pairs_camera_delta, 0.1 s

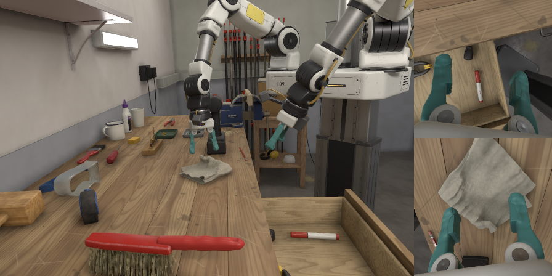R -10 32 942, 11 98 13, -98 13 -16, 60. L 188 7 818, -36 81 46, 51 -25 82, 72. Camera 1238, -5 -97 -25

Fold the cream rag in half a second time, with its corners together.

R: position x=-19 y=-4 z=+21 rotation rx=-3.2 ry=-13.4 rz=-3.7 | L: grip=+1
